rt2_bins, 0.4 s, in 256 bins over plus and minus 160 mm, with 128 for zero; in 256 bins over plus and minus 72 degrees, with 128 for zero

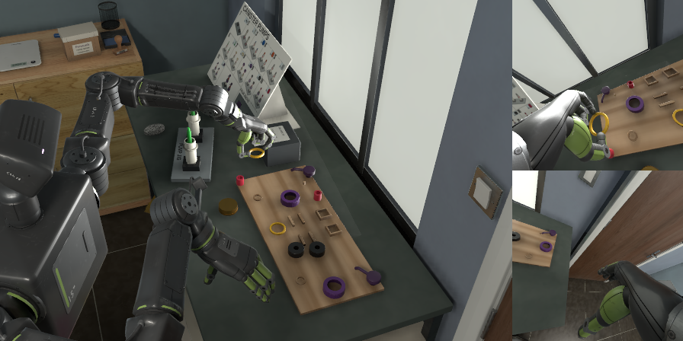R 427 -2 280, 0 0 -100, 100 0 0, 96, tips 15 -12 123, 21 106 124, 4 106 125, -13 107 122, -28 104 102. L 378 564 141, 7 -9 -99, -77 -64 0, 24, tips 17 -20 107, 16 -73 108, 6 -45 63, -10 -42 56, -22 -42 51. Base. Camera 565 -705 1183, -11 75 -65, 99 15 0

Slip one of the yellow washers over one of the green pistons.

0 128 128 128 128 128 128 0 128 128 128 128 128 128 128 128 128 128 128 128 128 128 128 72 178 142 126 127 123 230 128 128 128 128 128 128 128 128 128 128 128 128 128 128 128 128 128 128
